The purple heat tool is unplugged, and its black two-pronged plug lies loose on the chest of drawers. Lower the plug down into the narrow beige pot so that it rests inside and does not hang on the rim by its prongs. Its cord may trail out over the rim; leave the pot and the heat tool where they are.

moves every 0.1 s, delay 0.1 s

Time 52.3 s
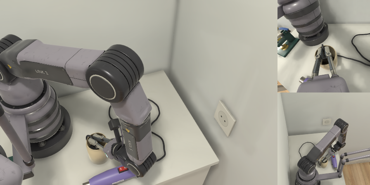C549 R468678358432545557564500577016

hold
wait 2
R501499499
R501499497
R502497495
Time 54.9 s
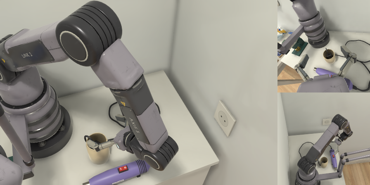C549 R478650349432546557564500577092

hold
hold
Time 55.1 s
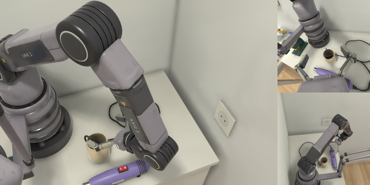C549 R478650349432546557564500577092

done
